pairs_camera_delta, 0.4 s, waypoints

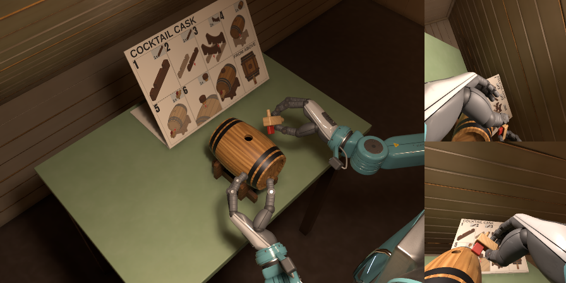R 161 -52 996, -84 9 53, -14 -99 -5, 17, tips 15 31 123, 20 63 125, 4 63 125. L 92 85 861, 25 -95 19, 94 18 -30, 41, tips 15 -19 125, 21 -75 125, 4 -75 126. Base. Camera 1705, 1 -60 -80

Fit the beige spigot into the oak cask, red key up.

R: position x=-23 y=+46 z=-63 rotation rx=+9.5 ry=-13.9 rz=+5.0 grip=-15 thumb thumb_x=+1 thumb_y=+13 thumb_z=-4 index index_x=+0 index_y=-9 index_z=-3 middle middle_x=+0 middle_y=-4 middle_z=-1 | L: position x=+0 y=+0 z=+0 grip=+1 thumb thumb_x=+0 thumb_y=+0 thumb_z=+0 middle middle_x=+0 middle_y=+0 middle_z=+0 | base forward=+0 left=+0 turn_left=+0.0
